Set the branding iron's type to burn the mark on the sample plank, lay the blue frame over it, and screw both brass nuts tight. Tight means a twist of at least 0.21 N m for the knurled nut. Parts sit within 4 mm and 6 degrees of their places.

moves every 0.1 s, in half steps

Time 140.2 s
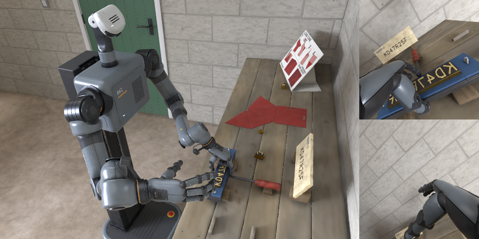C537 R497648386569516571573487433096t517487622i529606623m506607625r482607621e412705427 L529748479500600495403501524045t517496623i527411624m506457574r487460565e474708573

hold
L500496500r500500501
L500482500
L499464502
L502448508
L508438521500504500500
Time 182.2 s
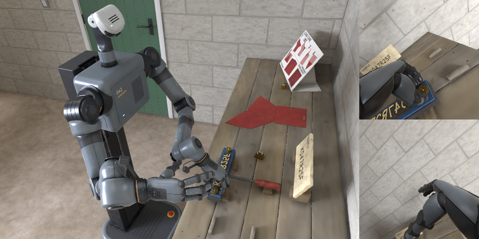C537 R497648386569516571573487433096t517487622i529606623m506607625r482607621e411705427 L519742448500600499406500533031t518477624i526430625m506430625r487460566e489701547

L497502493t498499500
R497500498 L496500495
Lt502500500
L491498506t502500500
L479498515t501500500
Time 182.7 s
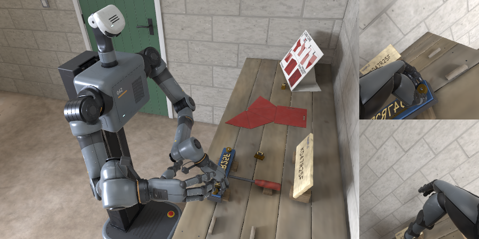C537 R497648386569516571573487433096t517487622i529606623m506607625r482607621e411705427 L519743448500600500406500533030t516477624i526430625m506430625r487460566e489701547

R498500499 L467498493
R500498500 L457500456e490494456
L483500444
R496502495 L537504457502504501500m500509498
L570502506
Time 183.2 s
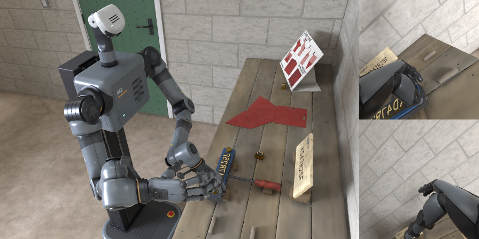C537 R497648386569516571573487433096t517487622i529606623m506607625r482607621e411704427 L517742440501600500406500534031t517477624i526429625m506429625r487460566e488699539

L559500561m500501500
L507500571m500499500
R501496510 L452506553t494499500e487520544
R503498507 L431510501500498500500t492499500e481514497
L446502442t497500500e482498446
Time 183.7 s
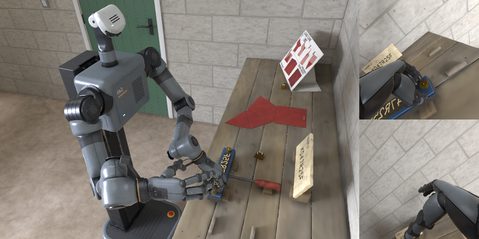C537 R497648387569517571573487433096t517487622i529606623m506607625r482607621e411705427 L515742450501600499406501533034t517477624i526423626m506429624r487460566e488702548

L488506429t499500500i499508499
R493504489 L537506445501506503500m500508499
L567504502i500501500m500505500
L557498560i500499500m500501500
L508498574
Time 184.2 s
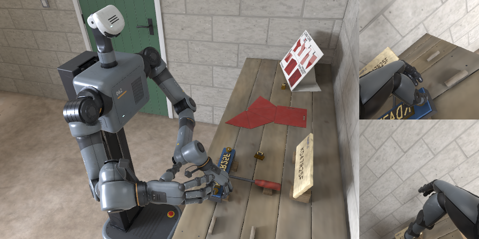C537 R496649385569516571572487432096t517487622i529606623m506607625r482607621e411705427 L522742444500600499406500535031t523478624i526430625m506430625r487460566e490699544

R504496509 L453504556t494499499e487518544
R504500505 L431510501t493500499e482512495
R504502498 L445504441t498500500e482500442
R500502493 L488508429i500505499e495486433
R495502490 L540508445m500508499e514478455
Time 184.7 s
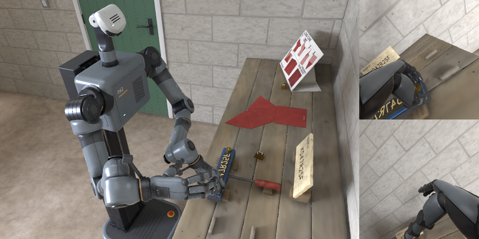C537 R498648387568517571573487433096t517487622i529606623m506607625r482607621e412705427 L514742443501600500406501534033t516477624i526429624m506426625r487460566e487700542

R491502492 L568504501m500505499
L552498559i500499501m500501500
R505496510 L505498571
L454504554t494499499
R506498506 L432510502t492500500e479514496
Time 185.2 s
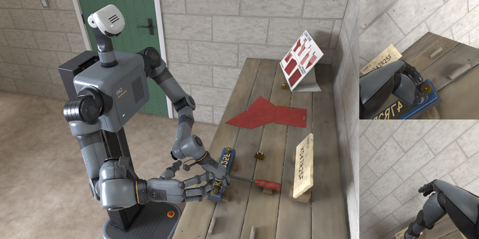C537 R496648386569516571573487432096t517487622i529606623m506607625r482607621e411705427 L518742451500600499406500534031t518476624i526428625m506430625r487460566e488702550

L446504442t498501500e486496444
L488508429i499508499e497484434
R495504490 L536506443t501500500e513478454
R492502490 L565504498i500501499m500505499e523488501
L554498558i500499500m500501500e519502552
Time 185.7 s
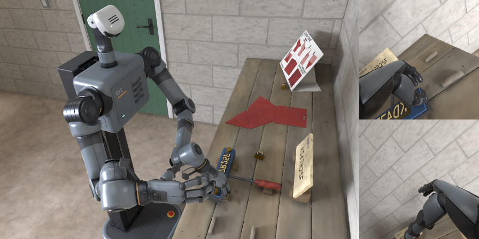C537 R496649384569516571572487432096t517487622i529606623m506607625r482607621e411705427 L521743441500600501406500534030t517477624i526431625m506430625r487460566e489699541

R502496511 L506500573e502514565
R502496511 L453504556t494500500m500499500e482520543
R505500508 L433510505503498499500t490500500e476516497
R504502500 L446502442t497501500e481500443
L488506429i499509499
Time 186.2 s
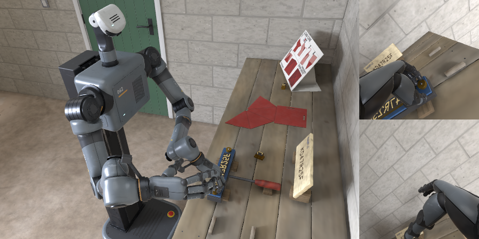C537 R498648388568517571573486433096t517487622i529606623m506607625r482607621e412705427 L515742449502600500405502531035t516477624i526425625m506426625r487460566e487702545

R494504487 L532506435500508504500t501500500i499507499
R488502485 L559508492i500502500m500505500
R497498498 L546500550i500499500m500501500
R506496513 L512498560497482501500
L485502531500454500500e475510484
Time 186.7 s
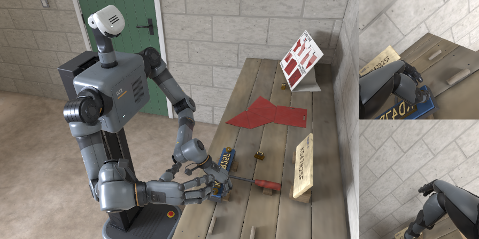C537 R496648385569516571572487432096t517487622i529606623m506607625r482607621e411705427 L521742446500600499404500530029t526475623i526430625m506430625r487460566e488701544

R505498508 L479510508503458499500t492503500
L489508495503480499500t492503500
L497502493t496501500
R500500500 L498498496t499500500
R496498502 Lt502499500
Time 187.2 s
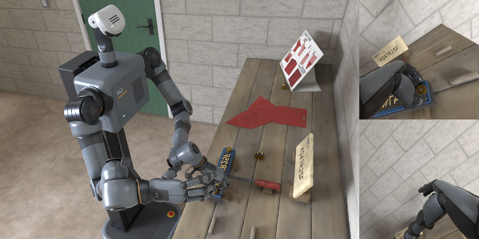C537 R497648386569516571573487433096t517487622i529606623m506607625r482607621e411705427 L519743447500600500400500510032t515478623i526430625m506430625r487460566e485701540

L490498508500518500500
L480500516501544498500
L470500495501542498500
L458500457500520500500
L486502444i500505499
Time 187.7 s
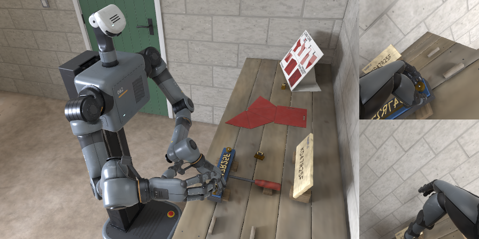C537 R498648387569517571573487433096t517487622i529606623m506607625r482607621e411705427 L514742446501600500406501533035t517477623i526428625m506423625r487460566e486702544

L538504455i500502500m500507499e518480464
R495502492 L569502503e528486508
L558500558m500501500e521502556
R505496510 L506500573
L452504557t494500500
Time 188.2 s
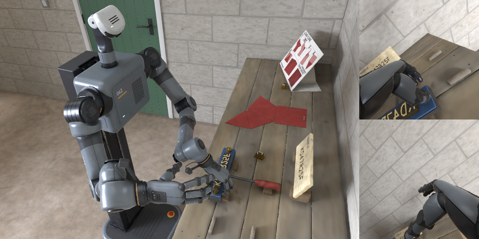C537 R496649385569516571572487432096t517487622i529606623m506607625r482607621e411705427 L522742448500600499406500534031t525478624i526430625m506430624r487460566e490700547

R505498508 L433508505t490499500
L445502444
R498504492 L488506429t499500500
R492504486 L532506435i500505499e517476454
R488504481 L560508488501504503500i500501500
